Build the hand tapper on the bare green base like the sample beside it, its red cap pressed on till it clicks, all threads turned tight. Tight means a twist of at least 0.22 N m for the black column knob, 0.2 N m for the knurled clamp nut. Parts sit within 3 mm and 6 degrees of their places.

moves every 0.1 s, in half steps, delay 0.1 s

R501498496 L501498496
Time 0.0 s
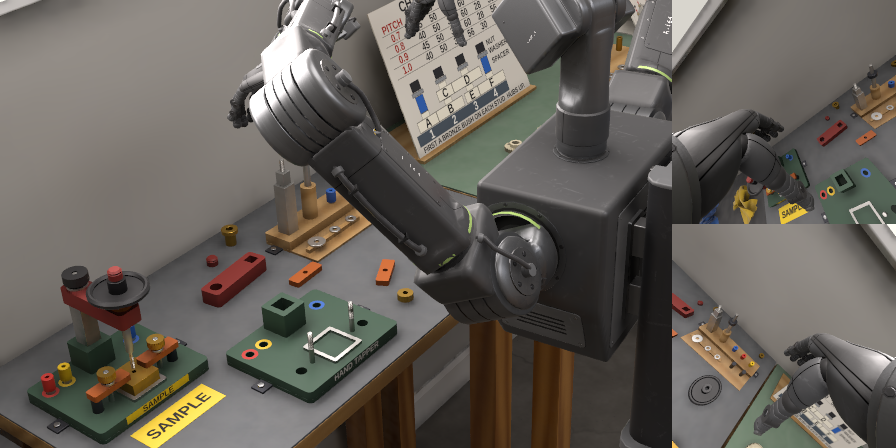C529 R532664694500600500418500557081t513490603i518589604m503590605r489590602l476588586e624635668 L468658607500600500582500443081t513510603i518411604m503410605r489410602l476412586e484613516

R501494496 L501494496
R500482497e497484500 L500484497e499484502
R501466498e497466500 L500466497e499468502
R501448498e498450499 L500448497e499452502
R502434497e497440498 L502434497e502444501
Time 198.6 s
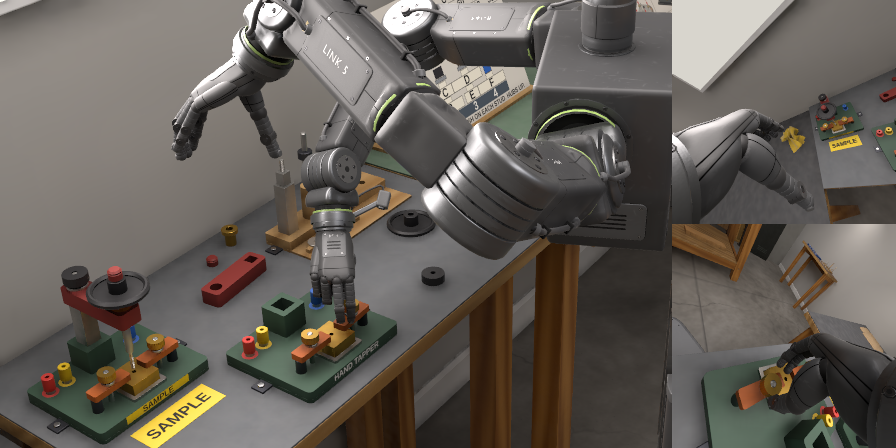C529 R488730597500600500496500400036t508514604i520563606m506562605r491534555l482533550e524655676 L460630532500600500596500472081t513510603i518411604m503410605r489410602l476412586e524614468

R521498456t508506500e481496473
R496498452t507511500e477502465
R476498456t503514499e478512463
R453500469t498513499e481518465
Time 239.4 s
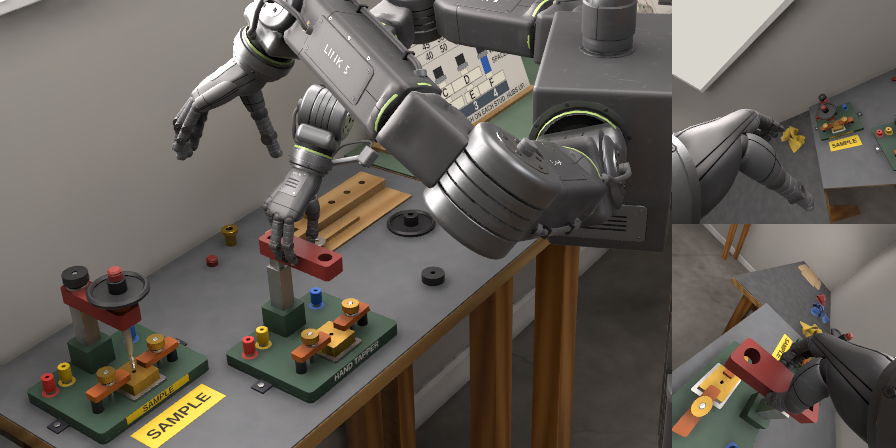C529 R472705598499600502435501424033t512516605i520561605m506561605r491536547l481536542e525645679 L461630532500600500596500472081t513510603i518411604m503410605r489410602l476412586e525614468

R506498502
R509498504
R508500506t503525493
hold
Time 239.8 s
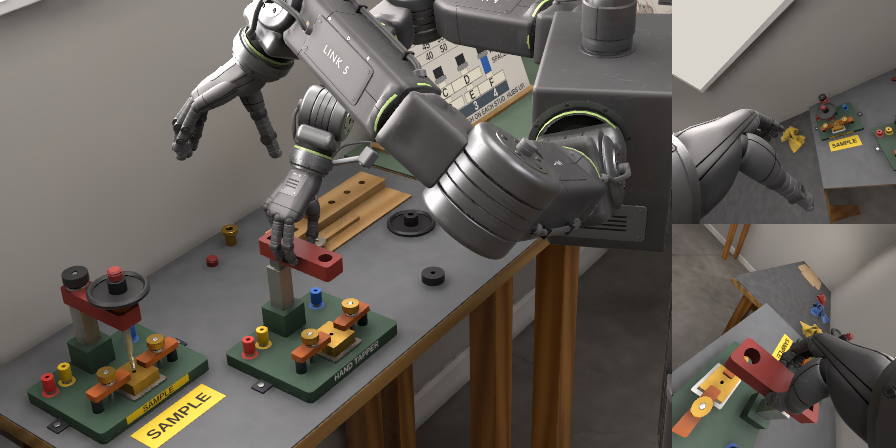C529 R473705598499600502435501424033t512516605i520561605m506561605r491536547l481536542e525645678 L461630532500600500596500472081t513510603i518411604m503410605r489410602l476412586e525614468

R502500501
hold
R500498500
hold
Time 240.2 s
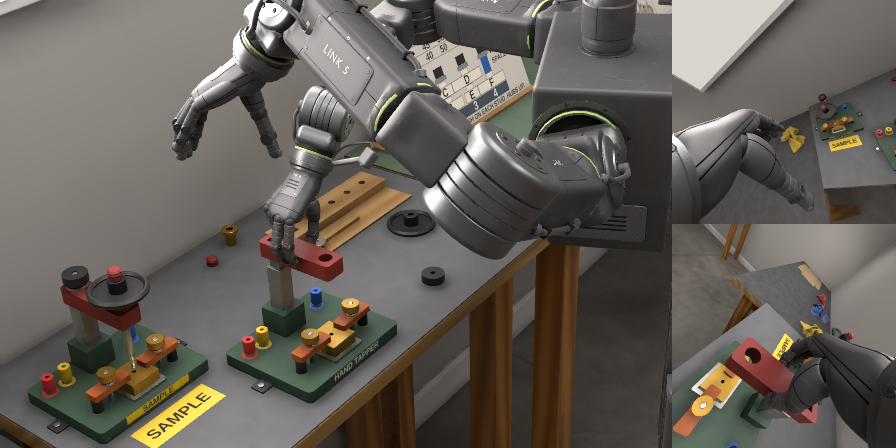C529 R473705598499600502435501424033t513516605i520561605m506561605r491536547l481536542e525645679 L461630532500600500596500472081t513510603i518411604m503410605r489410602l476412586e525614468

hold
R502498501
R502502501
R502506501
R504508501
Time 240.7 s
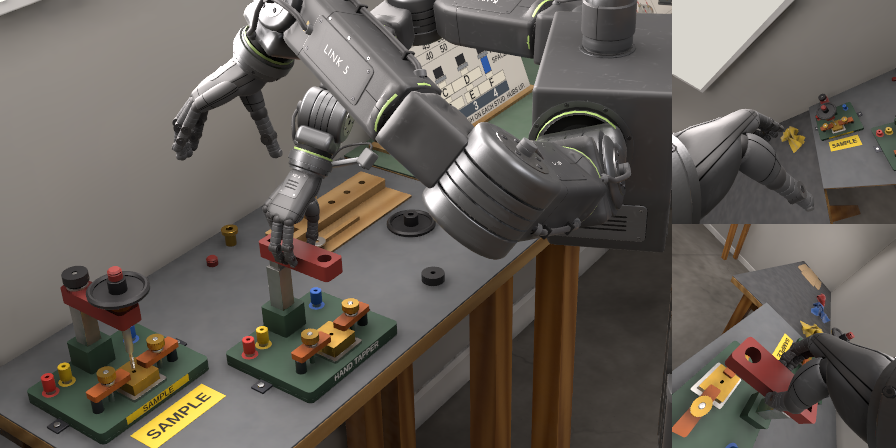C529 R472706598499600502435501424033t513516605i520561605m506561605r491536547l481536542e525645679 L461630532500600500596500472081t513510603i518411604m503410605r489410602l476412586e525614468

R504510501
R504510501
R503510502
R503510502
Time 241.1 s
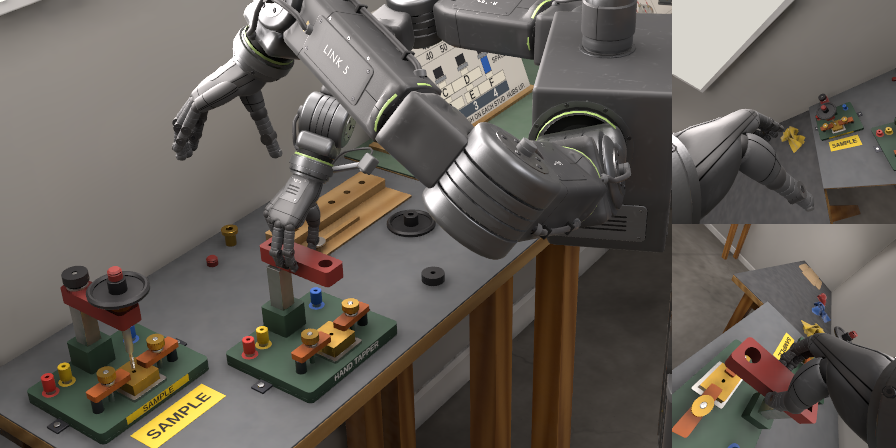C529 R473708598499600502435501424033t513516605i520561605m506561605r491536547l481536542e525646678 L461630532500600500596500472081t513510603i518411604m503410605r489410602l476412586e525614468

R503510502
R502510501
R502510501
Re496502495
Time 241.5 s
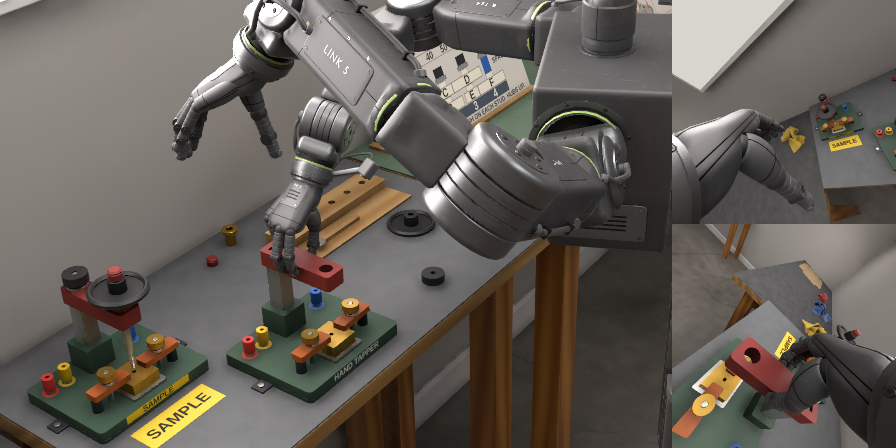C529 R473710598499600502435501424033t513516605i520561605m506561605r491536547l481536542e525648678 L461630532500600500596500472081t513510603i518411604m503410605r489410602l476412586e525614468

hold
hold
R503500502
hold
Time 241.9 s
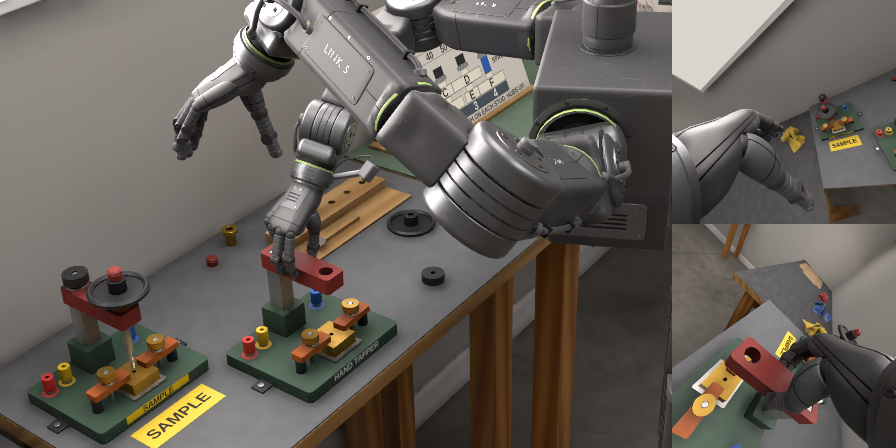C529 R472710598499600502435501424033t514516605i520561605m506561605r491536547l481536542e525648678 L461630532500600500596500472081t513510603i518411604m503410605r489410602l476412586e525614468

hold
R503500502t500513497i499494499m499494498
Rt500499500i500499500m500499500
Ri500501500m500501500
Rt500499500i500502500m500502500
Rt500499500i500502500m500502500
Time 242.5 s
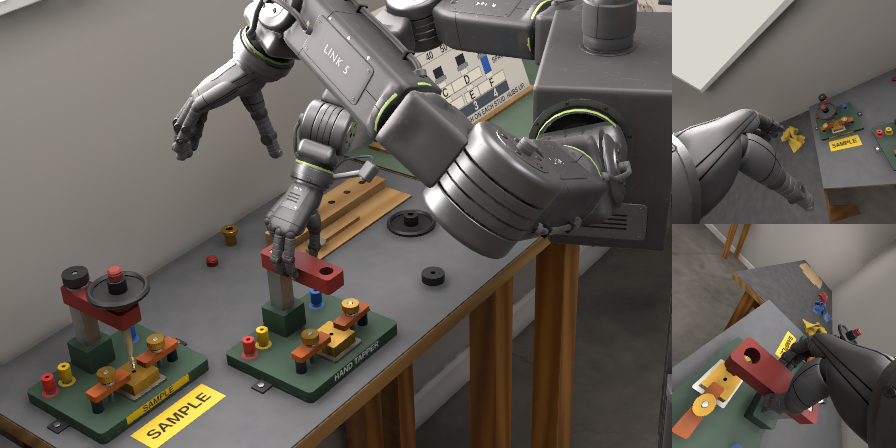C529 R473710598499600502435501424036t513513605i520562605m506562606r491536547l481536542e525648678 L461630532500600500596500472081t513510603i518411604m503410605r489410602l476412586e525614468

Rt500498500i500503500m500503500
Rt500495500i500506500m500506500r500499503l500499503
Rt500496500i500505500l500499502
Rt499498500r500498506l501498504
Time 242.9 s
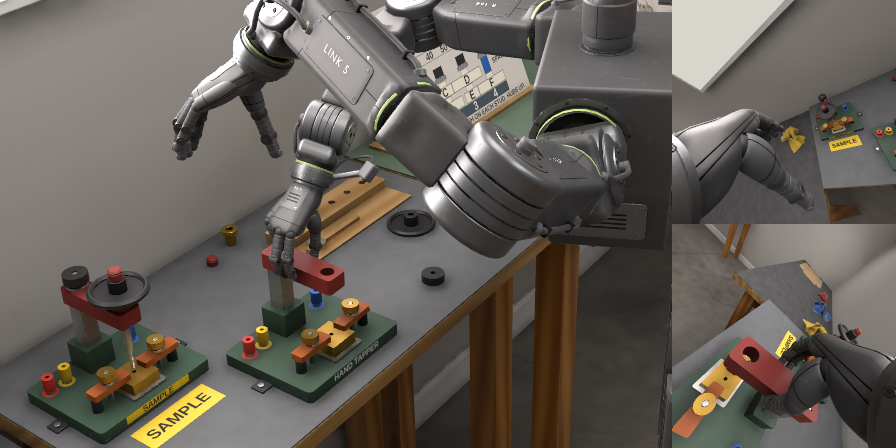C529 R473711598499600502435501424044t513510605i520567605m506567606r491536548l481535544e525648678 L461630532500600500596500472081t513510603i518411604m503410605r489410602l476412586e525614468

Rr500500503l500499502
R502484501t499501500r500500503l501498503
R502456501t500501500r500500502l501499503
R503436502
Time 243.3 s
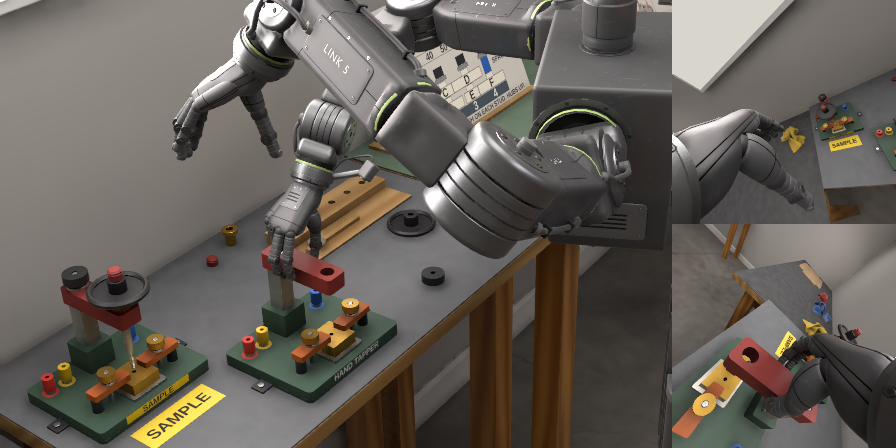C529 R472710598499600502435501424047t513510605i520569605m506569606r491535553l482533547e525648678 L461630532500600500596500472081t513510603i518411604m503410605r489410602l476412586e525614468

R504430501r500500502e503458502
R504442501r500500501l500500501
hold
Rr500499501
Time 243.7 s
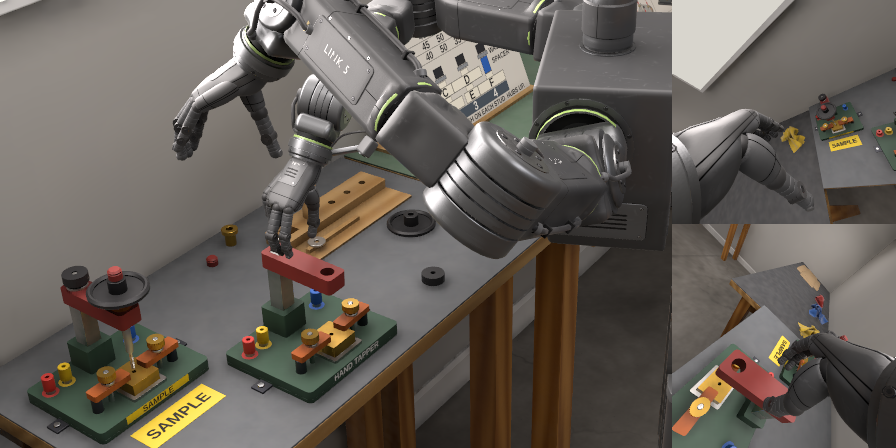C529 R473700598499600502435501424047t513510605i520569605m506569606r492535555l482532549e525642679 L461630532500600500596500472081t513510603i518411604m503410605r489410602l476412586e525614468

hold
hold
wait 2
Rt500498500i499503500m499496498
Rt500492501i497510501m498484491
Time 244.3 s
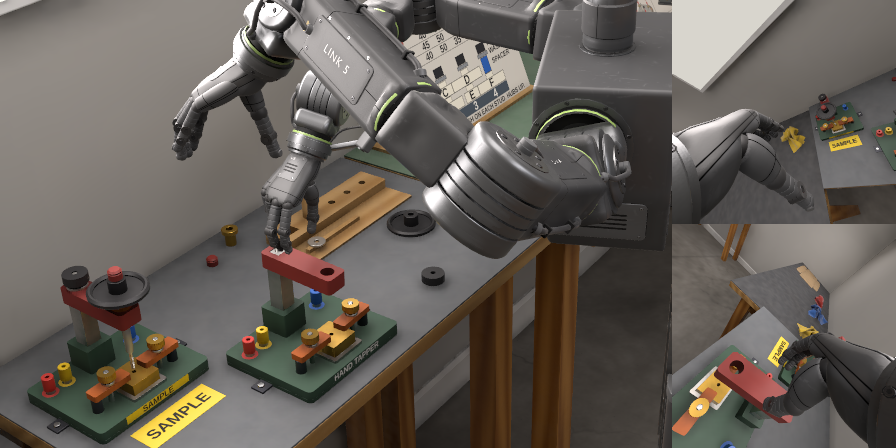C529 R473699598499600502435501424047t513510605i520569605m506569605r492534556l482532550e525641679 L461630532500600500596500472081t513510603i518411604m503410605r489410602l476412586e525614468

Rt500485500i495515500m499473477
Rt500483498i495515498m500474467
Rt500488498i495510498m502485469
Rm501495481
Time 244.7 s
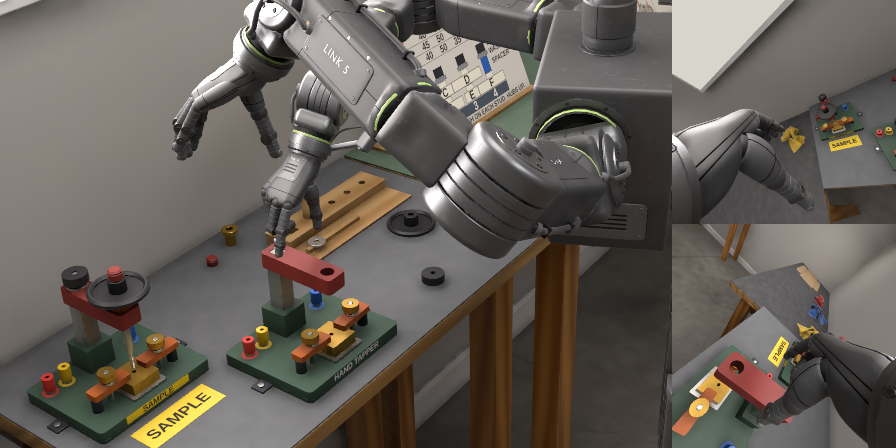C529 R473699598499600502435501424056t512494604i515586605m505539576r492534556l482532550e525641679 L461630532500600500596500472081t513510603i518411604m503410605r489410602l476412586e525614468

hold
Rm500500497
hold
R505500506500502500500t500502501i500497501
R514504528498508499500t500508501i500492501
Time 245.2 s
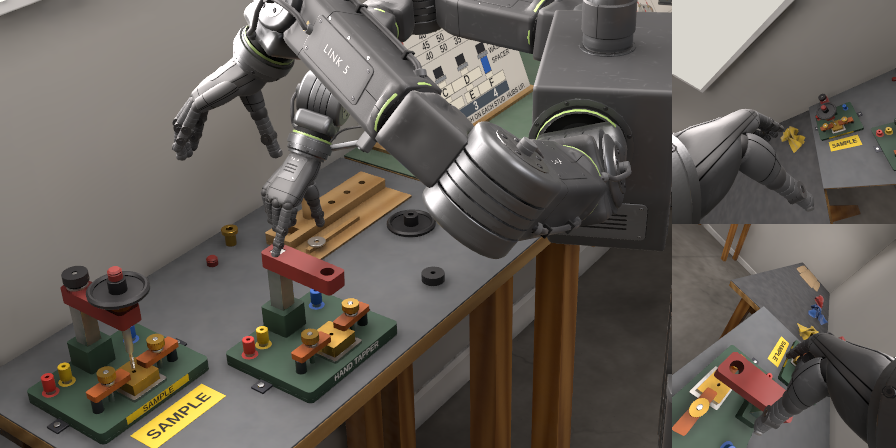C529 R473699598499600502435501424060t512490603i513587604m505537563r492534556l482532550e525641679 L461630532500600500596500472081t513510603i518411604m503410605r489410602l476412586e525614468

R523512558497516500500t500512501i500488501
R536522591499524502500t500511501i500490500
R544528614499530502500
R549532628499534502500t500504499i500494499e594516582
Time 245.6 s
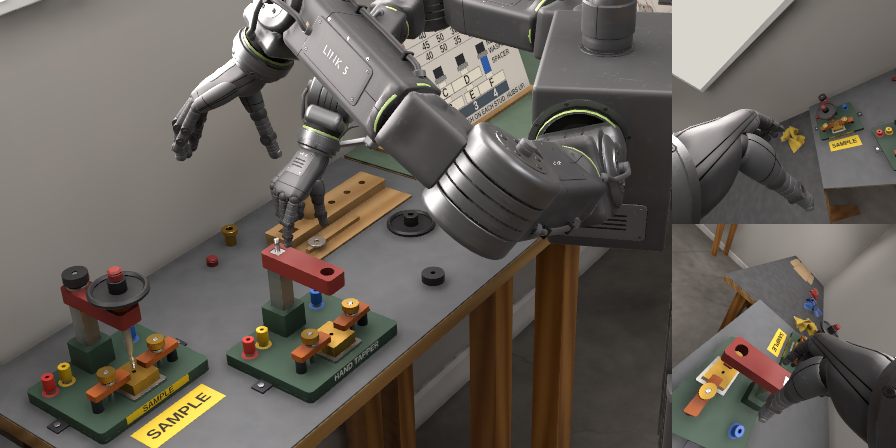C529 R476701607499600501429500430041t513502606i513574606m505537563r492534556l482532550e530642685 L461630532500600500596500472081t513510603i518411604m503410605r489410602l476412586e525614468

R549534633499536502500t500503498i500498499
R545534635499538502500t500507499i500497500
R540534636499540502500t500501500i500496500
R528532637499540502500t500509500i501487499m500500498r500500498l500501499
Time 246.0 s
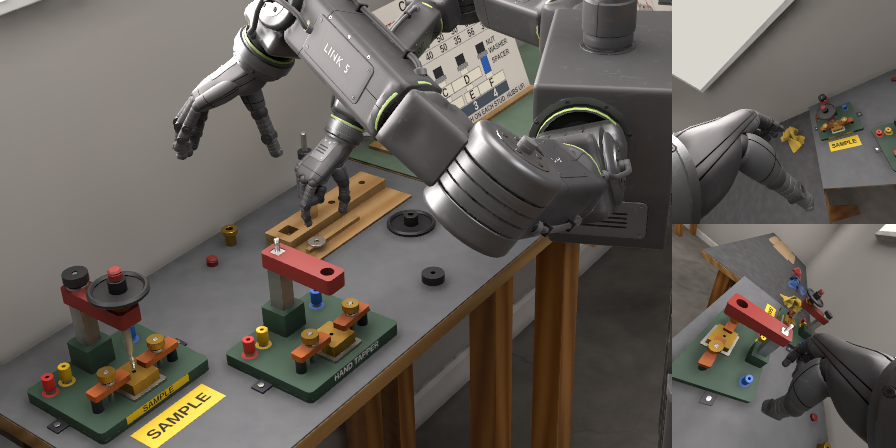C529 R483706628498600500416498445033t513508604i513570605m505537563r492534556l482532550e546645697 L461630532500600500596500472081t513510603i518411604m503410605r489410602l476412586e525614468

R516530641499538502500t500503500i500499500m500499500r500500499l500501500
R496528640499536502500t500508499i500495499m500499500e577506528
R478528637500536500500t500499500i499505500m500500501r500500501l500500501e552504517
R463540628500536500500e521506506
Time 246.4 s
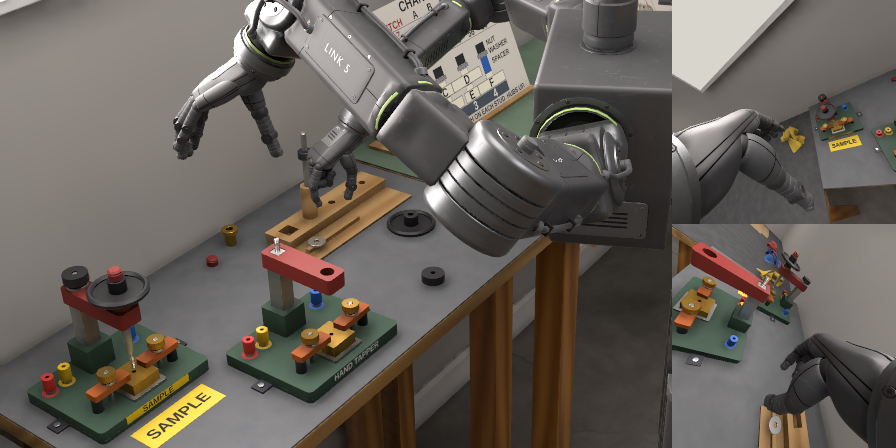C529 R485711650497600499407497464023t513514604i513563605m505536562r492534555l482533550e562648705 L461630532500600500596500472081t513510603i518411604m503410605r489410602l476412586e524614468

R457558613499534502500
R464580586499526502500
R474592558
R487584530
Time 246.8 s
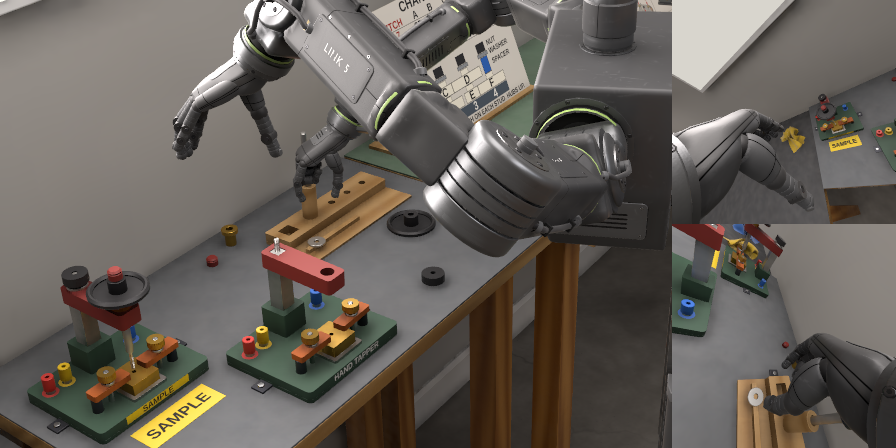C529 R478721668497600498402497480028t513511605i512567605m505537562r492534555l482533550e565650705 L461630532500600500596500472081t513510603i518411604m503410605r489410602l476412586e524614468

R495566514
R499544504
R500528500
R501516498
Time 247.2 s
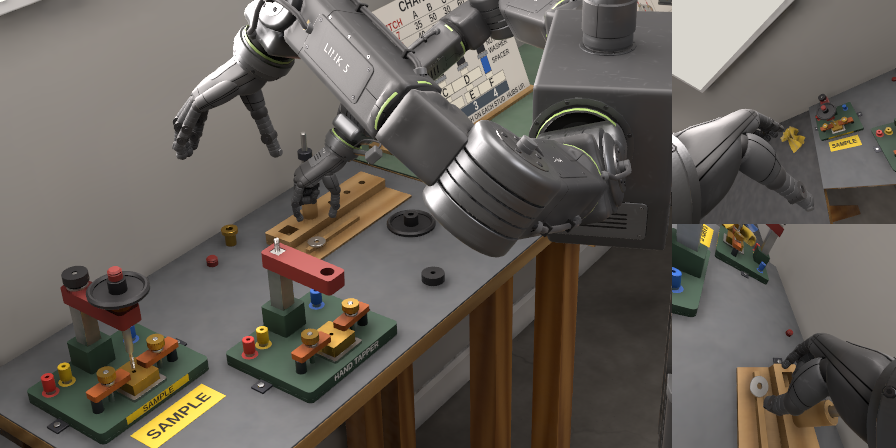C529 R477732670497600499402496482028t513511605i512567605m505537563r492534555l482533550e562655704 L461630532500600500596500472081t513510603i518411604m503410605r489410602l476412586e524614468

R501508498
hold
hold
hold
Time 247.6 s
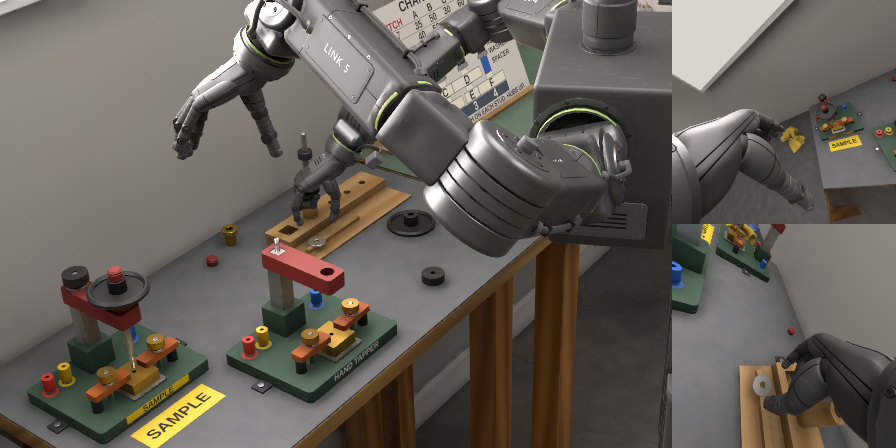C529 R477733670496600499402496482028t513511605i512567605m505537563r492534555l482533550e562656704 L461630532500600500596500472081t513510603i518411604m503410605r489410602l476412586e524614468

hold
hold
hold
R502498497
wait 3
R500524497t500503500i500498500
R498548496t500505499i500496500
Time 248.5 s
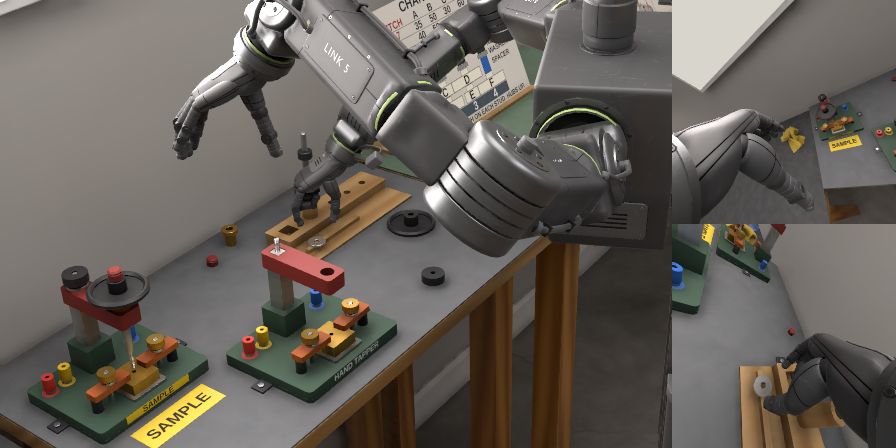C529 R477733670496600499402496482028t513511605i512567605m505537563r492534555l482533550e562656704 L461630532500600500596500472081t513510603i518411604m503410605r489410602l476412586e524614468

R498560496t500502500i500498500
R500554497t500504500i501497500
R501534498t500499500i500500501
Rt500499500
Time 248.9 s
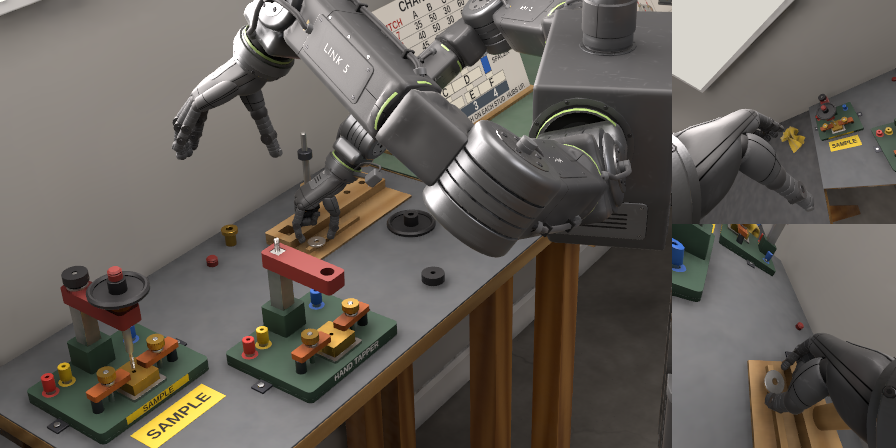C529 R476742669497600499402496482022t513515605i513564605m505537563r492534555l482533550e560661702 L461630532500600500596500472081t513510603i518411604m503410605r489410602l476412586e524614468

Ri500501500
Rt500503500i500496499
Rt500505500i500493499
Rt500505500i500495500
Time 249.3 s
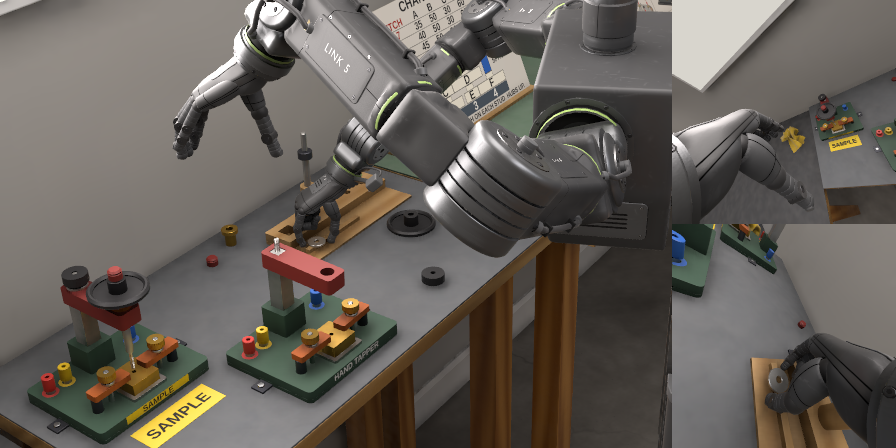C529 R476743669496600499402496482021t513516604i513562605m505537562r492534555l482533550e559662702 L461630532500600500596500472081t513510603i518411604m503410605r489410602l476412586e525614468

Rt500504500i500496500
Rt500501500i500499500
Rt500506499i501494499m500500499r500500499l501500499
Rt500510498i501490498m500500497r500500497l501500498
Rt501511497i501489497
R501494498t501512497i501487497m500500497l500500498
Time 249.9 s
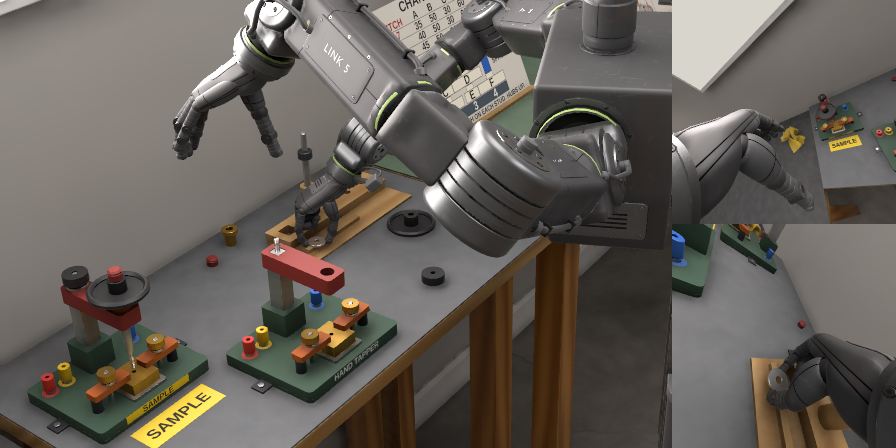C529 R476743669496600499402496482016t513519604i513559605m505537561r492534554l482533549e559662702 L461630532500600500596500472081t513510603i518411604m503410605r489410602l476412586e524614468

R499474484500498500500m500500497r500500498l500500498
R494450465500494500500r500500498e489472502
R487428435500484500500i502488497m500500497r500500498l501500498
R482416408500476500500
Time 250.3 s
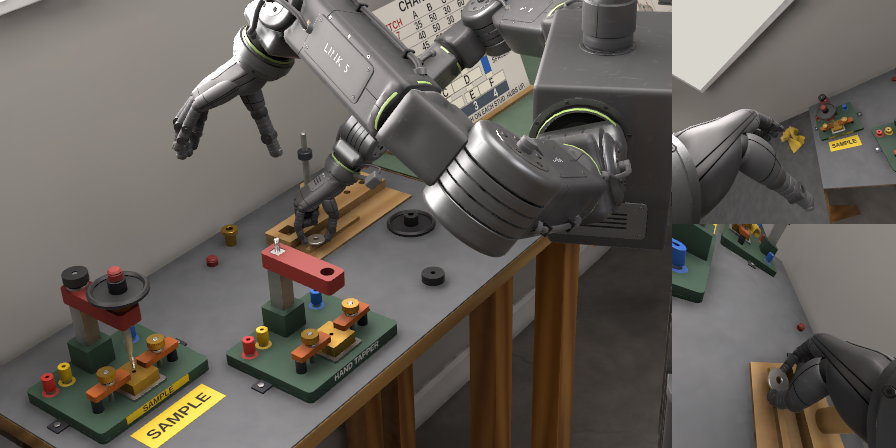C529 R476740668496600499402496481016t513519604i512558605m505537557r492534552l482533547e559661702 L461630532500600500596500472081t513510603i518411604m503410605r489410602l476412586e524614468

R479412389500470500500m500500498r500500498l500500498
R478412380500470500500m500500498r500500498
R478412377500470500500
R478412377500470500500e433458466
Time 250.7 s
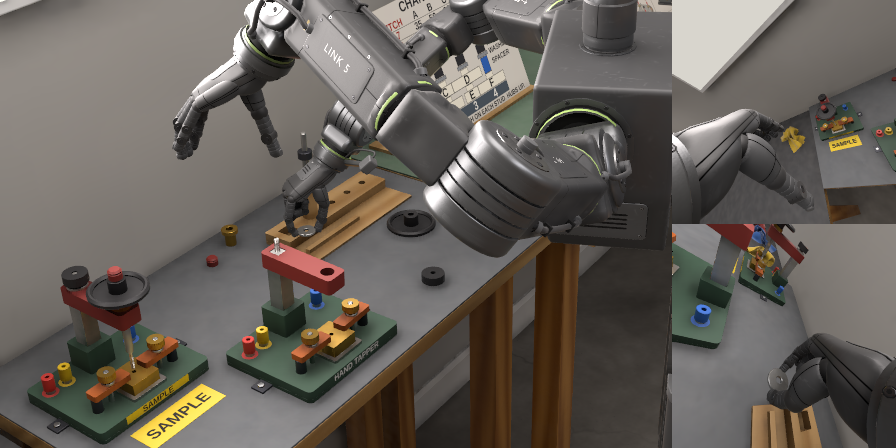C529 R472727652496600499405496468016t513519604i513558605m505537555r492533549l482533545e553655700 L461630532500600500596500472081t513510603i518411604m503410605r489410602l476412586e525614468

R478414377500468500500m500501499r500501499l500501499e429452461
R478414377500468500500
R478414377500470500500
R478414380500470500500
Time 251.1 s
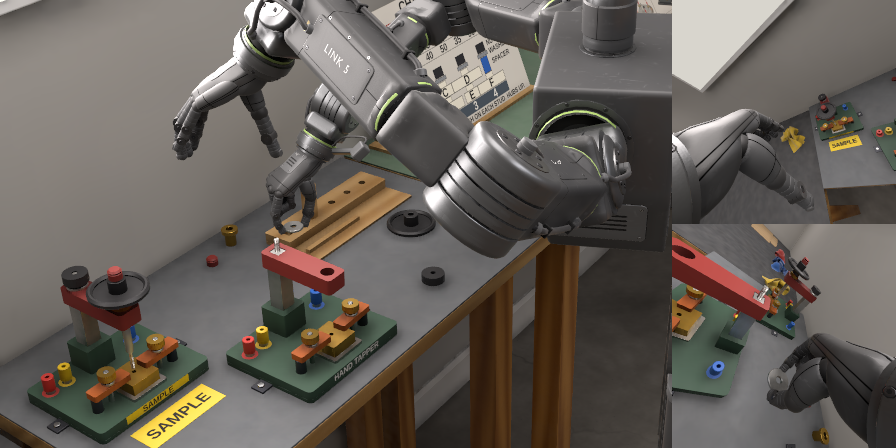C529 R468713633497600498412496452016t513519604i513558605m505538553r492534548l482534544e542648695 L461630532500600500596500472081t513510603i518411604m503410605r489410602l476412586e525614468

R480422384500470500500r500501499l500501499
R482434395500470500500
R486458416497476500500
R492484441e465490460
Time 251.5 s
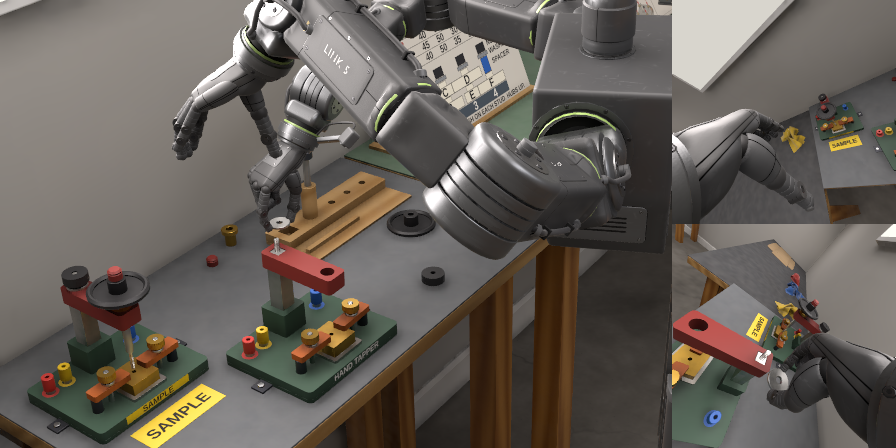C529 R464701614497600498421497438016t513519604i513558605m505538553r492535547l482535543e531642686 L461630532500600500596500472081t513510603i518411604m503410605r489410602l476412586e525614468

R495504466r499501500e478500476
R501512486
R502512497
R504510501
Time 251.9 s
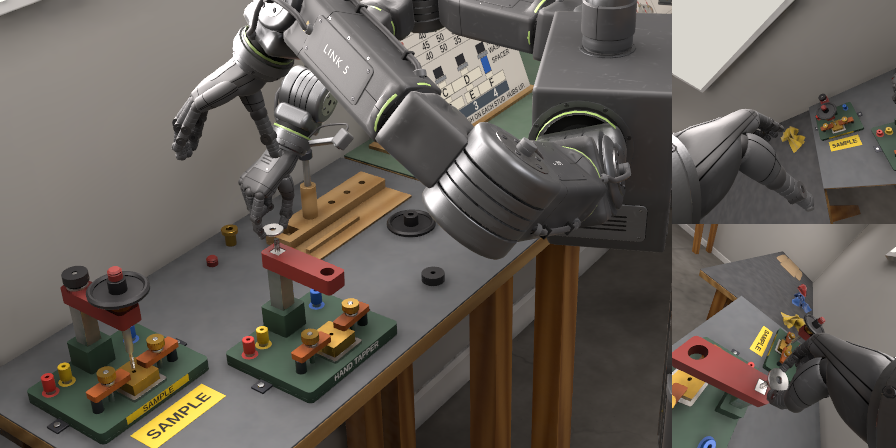C529 R463700606498600497425496434016t513519604i513558605m505538553r491536547l482535543e527641681 L461630532500600500596500472081t513510603i518411604m503410605r489410602l476412586e525614468

hold
hold
hold
R502498501
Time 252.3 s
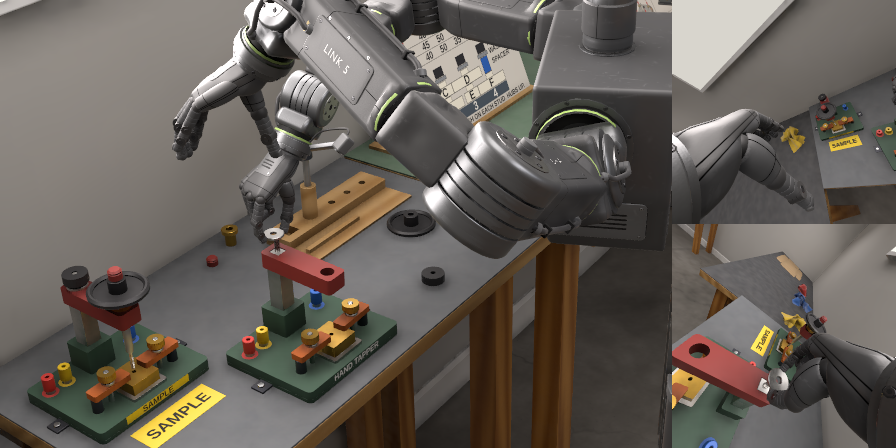C529 R463701606498600497425496434016t513519604i513558605m505538553r491536547l481535543e527642681 L461630532500600500596500472081t513510603i518411604m503410605r489410602l476412586e525614468

hold
hold
hold
hold
hold
R503500502
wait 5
R503500502
hold
hold
R506498502
R508500499
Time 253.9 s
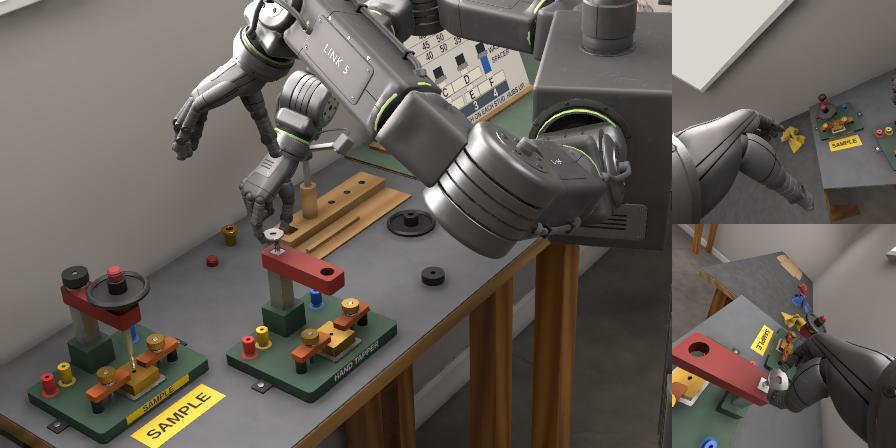C529 R463701607497600497425496434016t513519604i513558605m505538553r491536547l481535543e527642681 L461630532500600500596500472081t513510603i518411604m503410605r489410602l476412586e525614468

R508500499
R508502499
R506504499
R504506501
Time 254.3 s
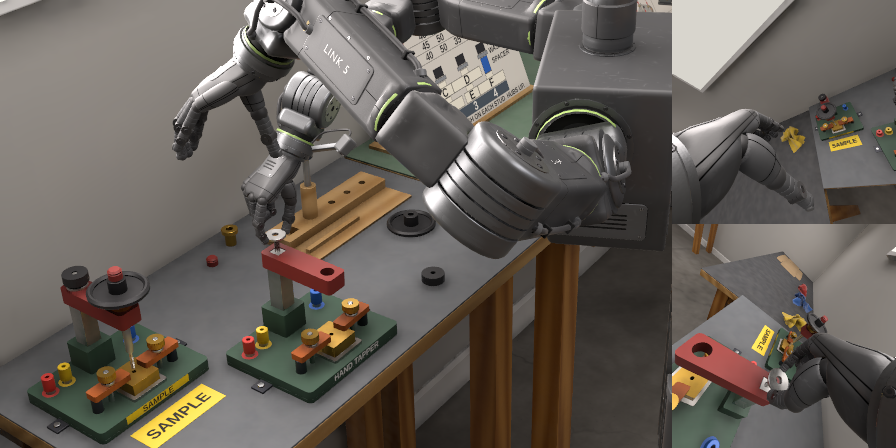C529 R464702606497600497425496434016t513519604i513558605m505538553r491536547l481535543e527642681 L461630532500600500596500472081t513510603i518411604m503410605r489410602l476412586e525614468

R503508502t502512498
R503508502
R503510502
R503510500
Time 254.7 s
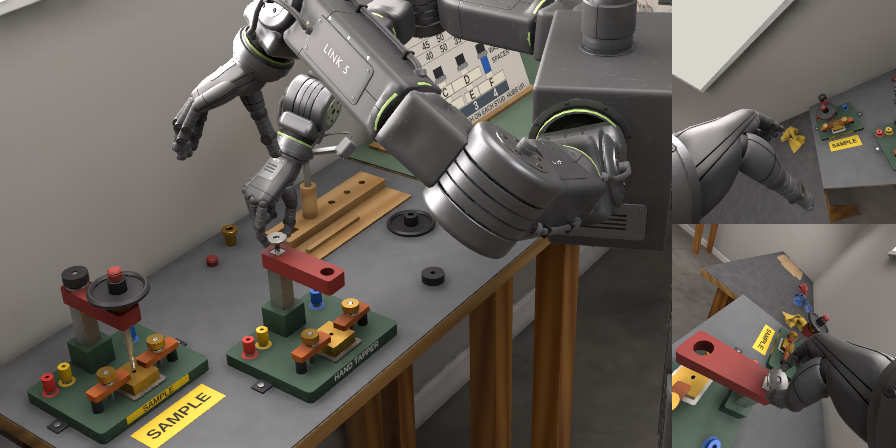C529 R464703606497600497425496434016t514519605i513558605m505538553r491536547l481535543e527643681 L461630532500600500596500472081t513510603i518411604m503410605r489410602l476412586e525614468

R503512500
R503510500
R503510502
R503510502
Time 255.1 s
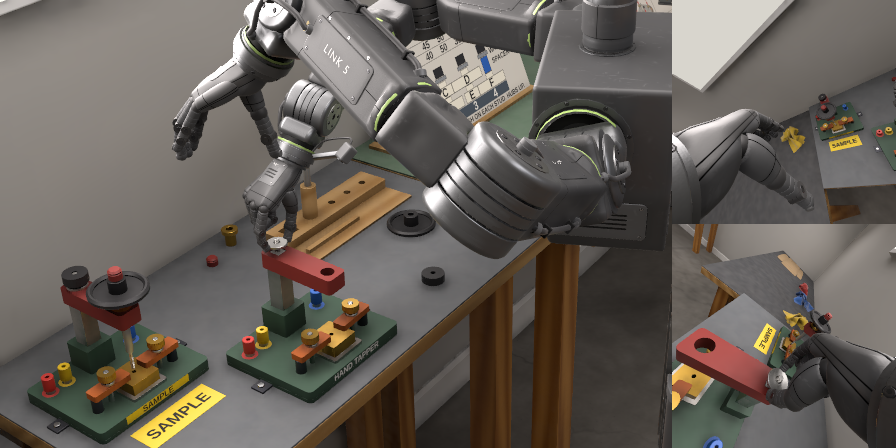C529 R464705606498600497425496434016t514519605i513558605m505538553r491536547l481535543e527644681 L461630532500600500596500472081t513510603i518411604m503410605r489410602l476412586e525614468

R503508502
hold
hold
hold
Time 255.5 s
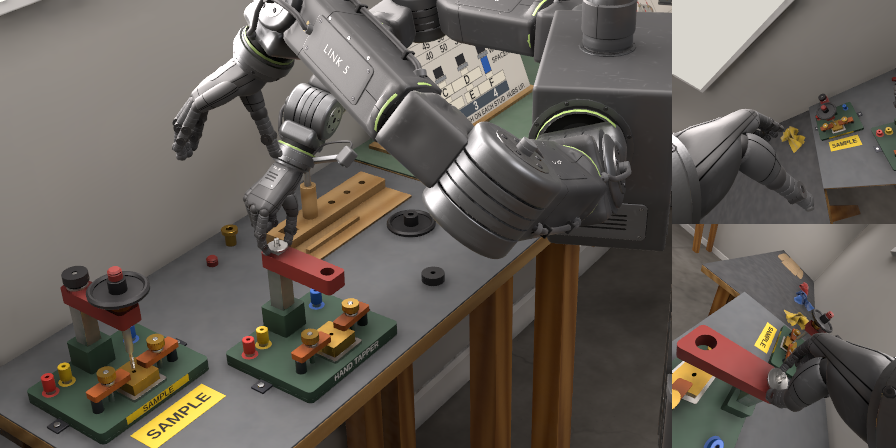C529 R464706606497600497425496434016t514519605i513558605m505538553r491536547l481535543e527645681 L461630532500600500596500472081t513510603i518411604m503410605r489410602l476412586e525614468

hold
Rt500506499i501494499
Rt500499500i500499500
Ri500501500
Rt500499500i500501500
Rt500498500i500502500
